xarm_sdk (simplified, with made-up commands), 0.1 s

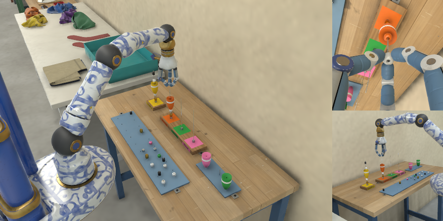R 628 39 230, 1 0 -100, 92 -38 0, 10, tips 0 -12 146, 13 7 146, -10 6 146. Base. Camera -287 -910 979, 56 60 -57, 71 -71 -5
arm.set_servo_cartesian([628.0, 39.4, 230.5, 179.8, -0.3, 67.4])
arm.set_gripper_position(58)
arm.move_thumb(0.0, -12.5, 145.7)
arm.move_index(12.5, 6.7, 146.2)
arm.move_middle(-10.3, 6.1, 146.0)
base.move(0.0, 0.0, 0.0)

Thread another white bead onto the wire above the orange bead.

arm.set_servo_cartesian([627.1, 38.3, 218.3, 179.8, -0.3, 67.3])
arm.set_gripper_position(0)
arm.move_thumb(0.0, -3.7, 141.1)
arm.move_index(-1.2, -0.8, 138.4)
arm.move_middle(2.7, 0.1, 138.9)
base.move(-0.2, -0.2, 0.0)
